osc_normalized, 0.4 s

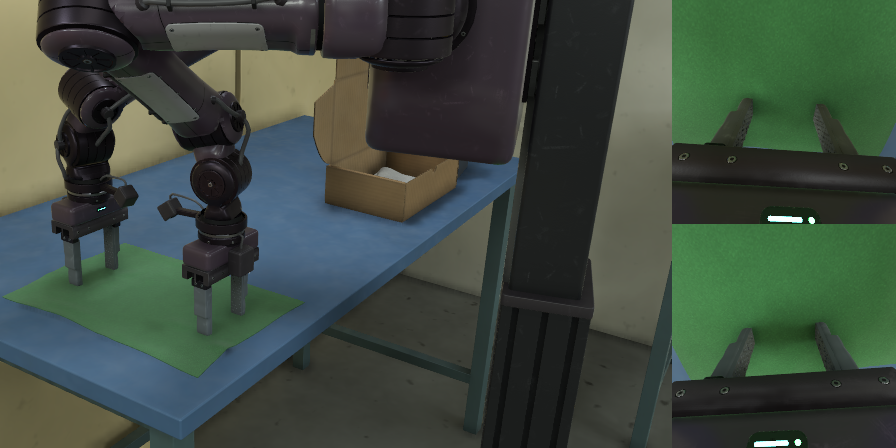R 570 2 13, 0 0 -100, 28 96 0, 64. L 325 74 13, 0 0 -100, -29 -96 0, 64. Base. Camera -65 1013 560, 22 -90 -37, -96 -26 5

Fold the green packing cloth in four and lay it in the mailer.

[0.000, 0.000, 0.000, 0.000, 0.000, 0.000, 0.02, -0.003, -0.005, 0.001, 0.000, 0.000, 0.000, -0.03, 0.000, 0.000, 0.000]
